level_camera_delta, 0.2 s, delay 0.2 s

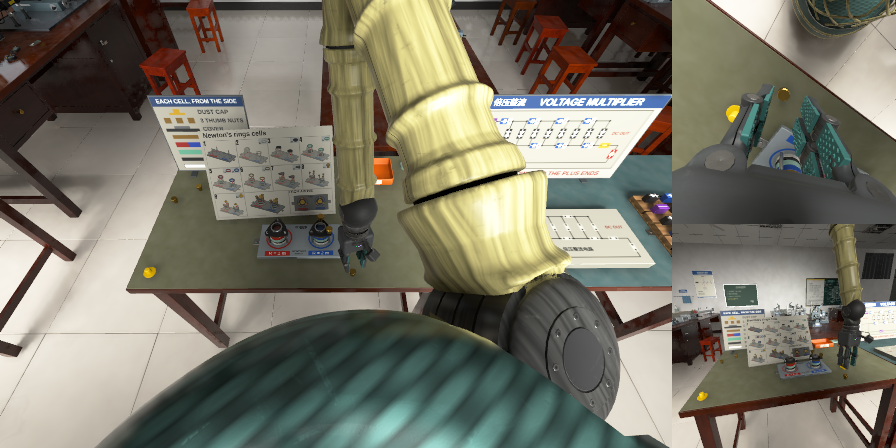R 50 757 428, 0 100 0, -95 0 -31, 36. Base. Head -38 54. Camera 833, 0 81 59, 100 0 0

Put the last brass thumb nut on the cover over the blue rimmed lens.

R501513498499499500500 B500500500
